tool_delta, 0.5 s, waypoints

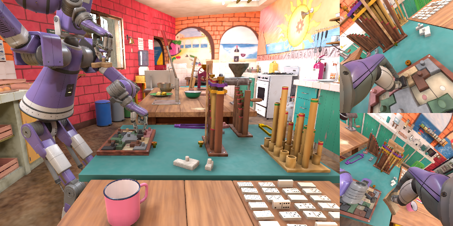R -259 -33 848, 0 100 0, 99 0 -15, 3, tips 15 33 124, 16 57 126, 7 45 63, -10 43 56. L -145 300 947, 0 100 0, -100 0 -1, 2, tips 16 -35 124, 16 -59 125, 7 -45 62, -10 -43 56. Base. Camera 1128, 0 22 97, 100 1 0

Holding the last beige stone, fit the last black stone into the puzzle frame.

R500500499500500500497t502512497i502488496 L500499504500501500498t502488497i502512496
